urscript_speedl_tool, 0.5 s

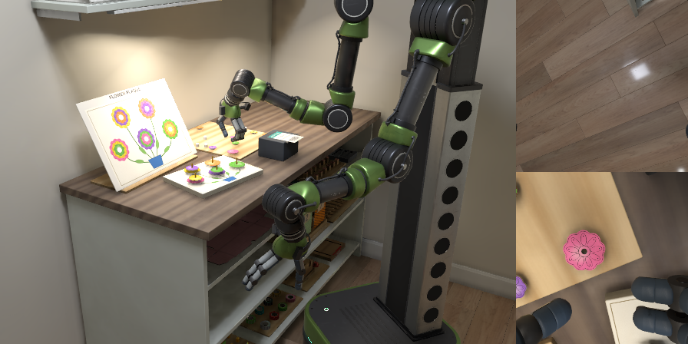R -95 665 1902, 0 100 0, 65 0 -76, 40, tips 0 -29 129, 12 28 131, -12 28 131. L 47 773 1137, -34 94 -1, 86 31 40, 126, tips 0 75 145, 12 -74 147, -12 -74 147. Base. Camera 1538, 0 39 92, 100 -1 0

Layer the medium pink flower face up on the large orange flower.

speedl(in_tool([0.022, -0.016, 0.054, -0.01, 0.00, 0.00]), a=5) # right
rq_move(173) # right
set_thumb([0.000, 0.000, 0.000]) # right
set_index([0.000, 0.000, 0.000]) # right
set_middle([0.000, 0.000, 0.000]) # right
speedl(in_tool([0.001, 0.000, -0.001, 0.00, 0.00, 0.00]), a=5) # left
rq_move(0) # left
set_thumb([0.000, 0.000, 0.000]) # left
set_index([0.000, 0.000, 0.000]) # left
set_middle([0.000, 0.000, 0.000]) # left
set_base([0.000, 0.000, 0.000])
